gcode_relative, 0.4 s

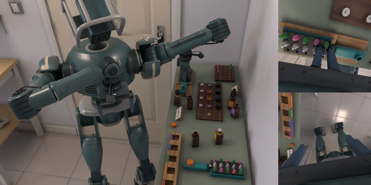R 288 19 242, 0 0 -100, 0 -100 0, 110. L -111 459 47, -1 1 -100, 90 -43 -1, 14. Base. Camera 1098 -28 952, -78 14 -61, 23 97 -7

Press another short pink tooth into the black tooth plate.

T2 G91 G1 X1.1 Y-0.7 Z12.8
